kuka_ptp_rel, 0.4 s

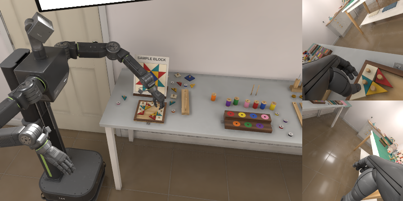R joints 102 114 -88 118 -98 68 -164, 356 -522 253, 0 0 -100, 98 -21 0, 81, tips 13 -10 103, 18 89 104, 3 90 105, -11 90 102, -24 88 86. L joints 87 22 -112 59 88 -32 17, 687 114 75, 1 1 -100, -90 44 0, 16, tips 12 -25 105, 20 -54 106, 6 -54 105, -8 -34 55, -18 -33 50. Torso joints 772. Base. Camera 845 -1132 1200, -12 75 -65, 99 15 -1

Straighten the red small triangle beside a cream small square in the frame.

R: PTP_REL {A1 0.02, A2 -0.02, A3 0.09, A4 0.01, A5 0.03, A6 0.11, A7 0.01}
L: PTP_REL {A1 -2.54, A2 0.15, A3 3.84, A4 1.16, A5 8.04, A6 -0.67, A7 -18.80}
L: GRIP(16.5)
